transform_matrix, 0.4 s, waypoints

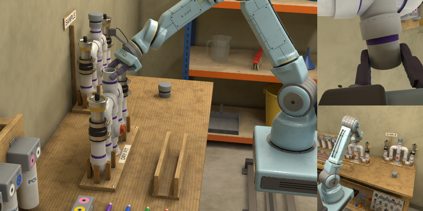R 673 143 297, 66 56 -50, -64 76 0, 40. Base. Camera 317 1651 903, 11 -90 -42, -99 -14 3
matrix: -0.384 -0.644 0.662 0.673 -0.322 0.765 0.558 0.143 -0.865 0.001 -0.501 0.297; gripper: 0.040
base: 0.000 0.000 0.000

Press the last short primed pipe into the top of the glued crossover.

matrix: -0.383 -0.644 0.662 0.672 -0.329 0.765 0.554 0.143 -0.863 -0.005 -0.505 0.298; gripper: 0.072
